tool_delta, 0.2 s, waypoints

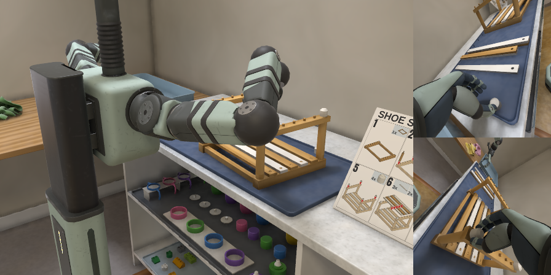R 148 429 1134, 13 99 7, -29 -3 96, 17, tips 13 24 104, 18 54 106, 3 53 105, -11 47 102. L -328 568 1780, 1 96 -27, -100 0 -2, 38, tips 13 -14 104, 18 -65 105, 3 -65 105, -10 -65 102. Base. Camera 634, -1 38 93, 100 2 0

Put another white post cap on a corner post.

R500499502500500500485t500510498i499490497m500497499r500501500 L500500500500500500501t500500500i500500500r500500500 B500500500
